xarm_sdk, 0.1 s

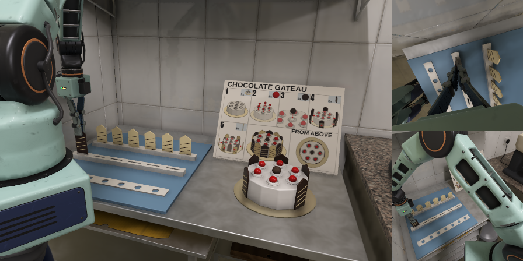R 268 499 917, 0 1 -100, 83 55 1, 3. Base. Camera -16 -477 1251, 60 73 -33, 78 -63 2
arm.set_servo_cartesian([268.1, 498.7, 917.2, 179.6, -0.2, 123.6])
arm.set_gripper_position(16)
base.move(0.0, 0.0, 0.0)

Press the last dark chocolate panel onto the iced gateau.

arm.set_servo_cartesian([275.5, 482.1, 964.9, 179.6, -0.2, 123.6])
arm.set_gripper_position(0)
base.move(-0.1, -0.1, 0.0)
